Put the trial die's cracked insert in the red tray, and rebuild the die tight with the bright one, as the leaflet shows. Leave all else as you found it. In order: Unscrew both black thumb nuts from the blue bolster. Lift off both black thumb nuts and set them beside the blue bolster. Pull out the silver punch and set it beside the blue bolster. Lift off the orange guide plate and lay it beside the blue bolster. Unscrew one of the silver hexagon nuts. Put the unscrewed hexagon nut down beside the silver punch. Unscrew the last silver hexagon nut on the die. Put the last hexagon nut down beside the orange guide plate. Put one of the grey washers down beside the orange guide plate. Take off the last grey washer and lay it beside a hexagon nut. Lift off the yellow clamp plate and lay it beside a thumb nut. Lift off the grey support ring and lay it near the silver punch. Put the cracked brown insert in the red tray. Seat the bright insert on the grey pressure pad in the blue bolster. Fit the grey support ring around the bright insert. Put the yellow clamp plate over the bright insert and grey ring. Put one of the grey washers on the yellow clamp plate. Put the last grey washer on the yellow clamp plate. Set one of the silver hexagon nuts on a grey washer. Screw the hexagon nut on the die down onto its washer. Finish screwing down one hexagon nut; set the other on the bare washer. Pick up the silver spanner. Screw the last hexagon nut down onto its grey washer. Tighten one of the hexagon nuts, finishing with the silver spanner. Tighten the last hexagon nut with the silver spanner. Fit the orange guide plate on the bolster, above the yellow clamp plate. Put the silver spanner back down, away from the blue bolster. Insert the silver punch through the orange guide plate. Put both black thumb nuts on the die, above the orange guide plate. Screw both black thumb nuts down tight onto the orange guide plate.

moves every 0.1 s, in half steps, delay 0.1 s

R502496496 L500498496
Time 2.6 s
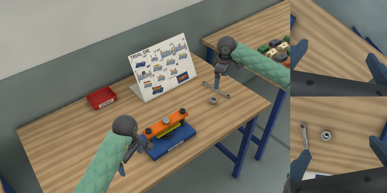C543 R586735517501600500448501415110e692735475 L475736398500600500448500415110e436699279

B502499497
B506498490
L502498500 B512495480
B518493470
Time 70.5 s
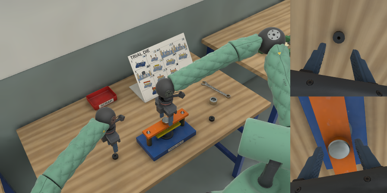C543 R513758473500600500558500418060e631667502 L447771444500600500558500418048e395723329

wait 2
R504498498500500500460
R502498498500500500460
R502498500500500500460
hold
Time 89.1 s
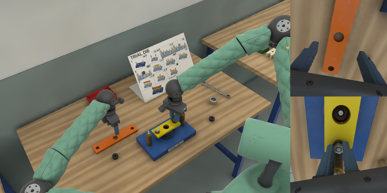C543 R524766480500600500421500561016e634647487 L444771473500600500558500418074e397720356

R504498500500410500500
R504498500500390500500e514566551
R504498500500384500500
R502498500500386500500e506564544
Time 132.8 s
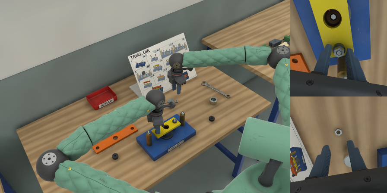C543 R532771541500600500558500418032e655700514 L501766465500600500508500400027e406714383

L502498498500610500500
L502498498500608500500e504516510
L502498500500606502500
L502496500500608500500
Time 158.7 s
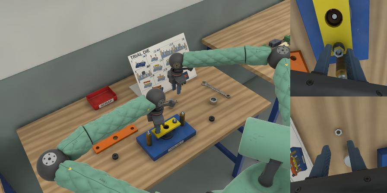C543 R531771541500600500558500418032e655700514 L501765464500600500513500401027e406714383

L502498500500608500500e500520508
L502498498500608500500
L502496498500608500500
L500496498500608500500e500518506
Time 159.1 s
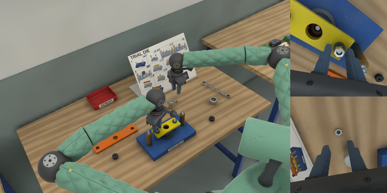C543 R531771541500600500558500418032e655700514 L501765465500600500436500423027e406718384

L500498498500610500500
L502498498500606500500
L502498498500600500473e504518510
L502498500500562500500
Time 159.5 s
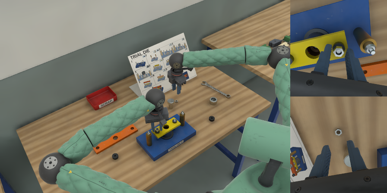C543 R532771541500600500558500418032e655700514 L501765464500600500400500496027e405722384

hold
L502496498
hold
hold
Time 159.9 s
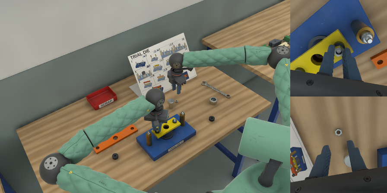C543 R531771541500600500558500418032e655700514 L501765465501600500403501523016e405722384

L502496498500492502500
L502496498500454502500
L502496498500414500500e502492502
L502496498500396500500
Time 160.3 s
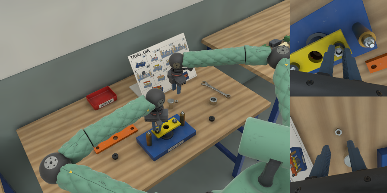C543 R531771541500600500558500418032e655700514 L501765465500600500400500498016e405722385

L502496498500394500500
L502496498500392500500e502490502
L504496498500392500500
L504496498500390500500
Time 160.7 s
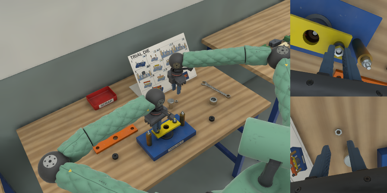C543 R531771541500600500558500418032e655700514 L501765465500600500432500426016e406718384

L504496498500390500500e502488502
L504496498500392500500
L504496498500392500500
L504496500500392500500e504488504
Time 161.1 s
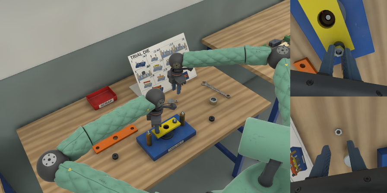C543 R531771541500600500558500418032e655700514 L501765464500600500510500400016e406715383

L504496500500392500500
L504496500502392500500
L504496500502392500500e504490504
L504496502500392500500
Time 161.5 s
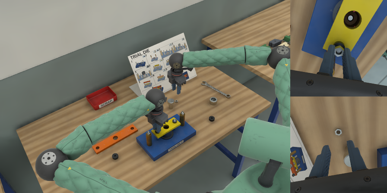C543 R531771541500600500558500418032e655700514 L501765464500600500580500440016e406712382

L504496502500394500500e506486506
L504496502502390500500
L502496502502390500500e504488502
L502496502500392500500
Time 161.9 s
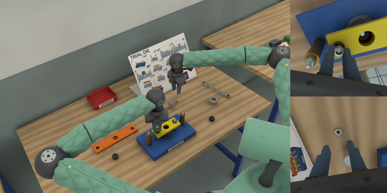C543 R531771541500600500558500418032e655700514 L501765464500600500598500519016e407708382

L502496502500390500500e506484504
L502496502502392500500
L502496502502392502500
L500496502500392502500e506482504
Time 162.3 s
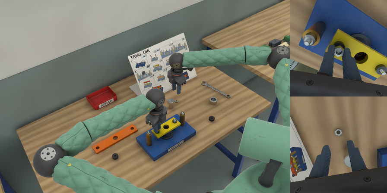C543 R532771541500600500558500418032e655700514 L502765464500600500552500585016e407703381

L500496500500392500500
L500496500500394500500
L500496500500428502500e504490506
L500496500500474502500
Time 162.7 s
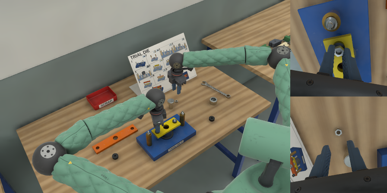C543 R532771541500600500558500418032e655700514 L502765465501600500477500597016e408699380

hold
hold
L502496498500500500511
hold
hold
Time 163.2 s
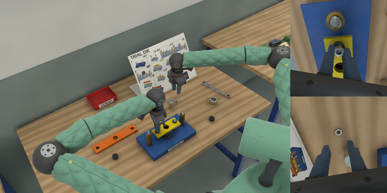C543 R532771541500600500558500418032e655700514 L502765464500600500471501596016e409698380

hold
L502498498502516500500
L502498500502550500500
L500498498500578500500e500518510
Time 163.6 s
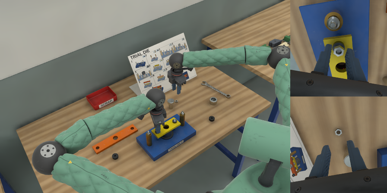C543 R532771541500600500558500418032e655700514 L502764465500600500481500598027e408698380

L500498498500590500500
L502496498500590500500
L502498498500590500500e499522512
L502498498500576500473
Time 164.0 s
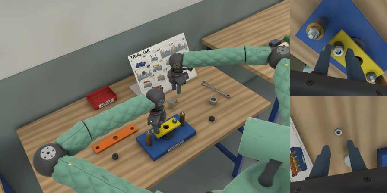C543 R531771541500600500558500418032e655700514 L501764464500600500548500588027e408702381

L502496500500538500500
L502498500500512500500
L502498500
L502498500502486500500
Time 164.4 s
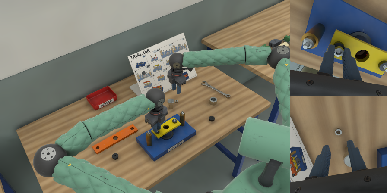C543 R531771541500600500558500418032e655700514 L501765464500600499569500572016e407704381

L502498500502456500500
L502498500500432500500e506490506
L502498500500422500500
L502496500500420502500
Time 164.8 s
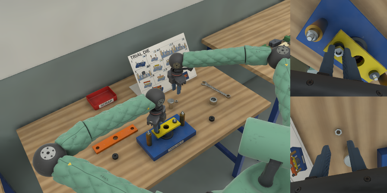C543 R531771541500600500558500418032e655700514 L501765464500600500539500592016e408702381

L502494500500420500500
L502492500500432500500e506486504
L502492498500464500500e504490504
hold
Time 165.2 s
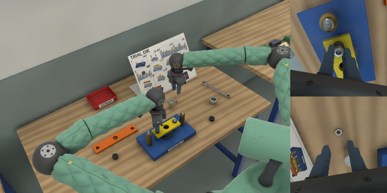C543 R531771541500600500558500418032e655700514 L501764465500600500488500599016e408699380

hold
hold
L502480498
L500460500502504500500
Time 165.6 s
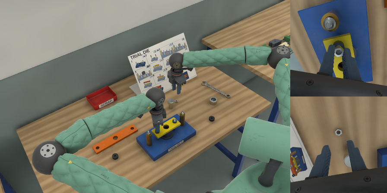C543 R531771541500600500558500418032e655700514 L501763464500600499486501599016e408698380

L492450508502522500500
L479450517500546500500
L458464534500568502500
L442484549500582502500e496526510
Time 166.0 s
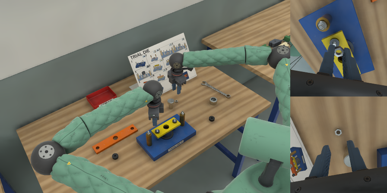C543 R532771541500600500558500418032e655700514 L498753468500600500511500599016e408696379

L433498557500588500500e495532512
L434510555500588500500e495538514
L434518553502586500500e495540514
L436524553502586500500e497538518
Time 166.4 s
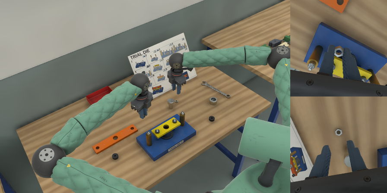C543 R531771541500600500558500418032e655700514 L483755480501600499570500572016e407702379

L438526553502588502500
L440530553502588502500
L438532553502590500500
L438538551502590500500e505538528
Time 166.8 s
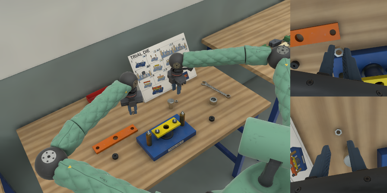C543 R531771541500600500558500418032e655700514 L469761492500600500599500513016e406710382

L442546549502592502500e507536530
L448554546502594502500e507538530
L458570538502598500500e507546530
L469582529502592500500e505548524
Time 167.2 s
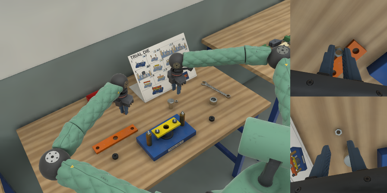C543 R531771541500600500558500418032e655700514 L456773503500600500584500445016e407717386

L481576515500560502500
L492564506500526502500
L500542500502506500500
L502528498
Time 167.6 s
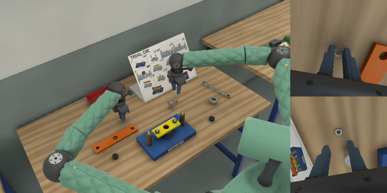C543 R531771541500600500558500418032e655700514 L452789506500600500558500419016e407725388

L504512498
L502502498500500500516
L502498500
hold
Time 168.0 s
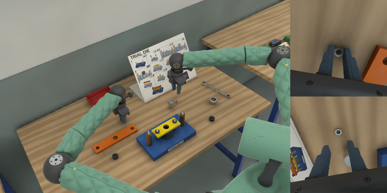C543 R531771541500600500558500418032e655700514 L452792506500600500558500418029e406727388

hold
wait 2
L502474498500500500508
L504450498
L508428492
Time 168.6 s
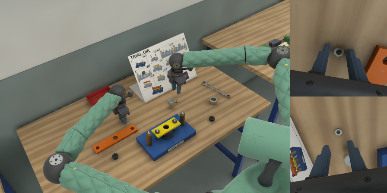C543 R531771541500600500558500418032e655700514 L452790506500600500558500418039e406726388

L517414485
L531408475e506464504
L546416464e504466500
L558428453e502472496
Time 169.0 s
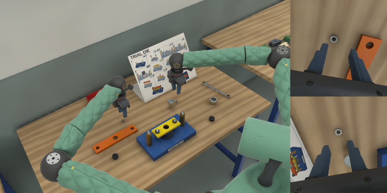C543 R531771541500600500558500418032e655700514 L456773503501600500558500418040e406719386

L566440445
L569450443
L571454441
L575462437
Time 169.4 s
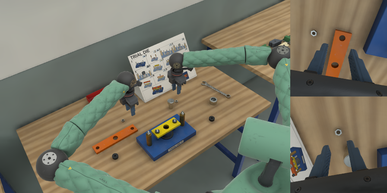C543 R532771541500600500558500418032e655700514 L469760492500600501558500418040e406713382

L575470437e504484502
L577476435e506482504
L579484435
L575492439
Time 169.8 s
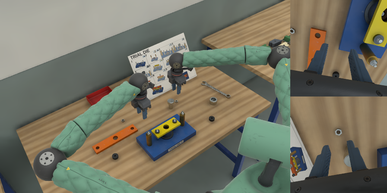C543 R531771541500600500558500418032e655700514 L485753478500600501558500418040e406708380

L571496443
L552498456
L535498470
L519498483
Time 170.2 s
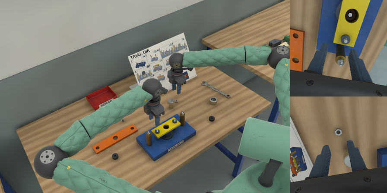C543 R532771541500600500558500418032e655700514 L499752467500600501558500418040e407706381

Le504498506
hold
hold
L502520498
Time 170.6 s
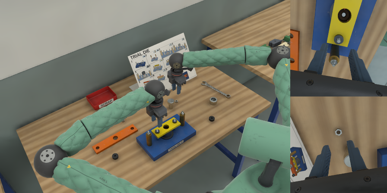C543 R531771541500600500558500418032e655700514 L501752465500600500558500418040e407705381

L502542498
L500556498
L500558498
L502546498
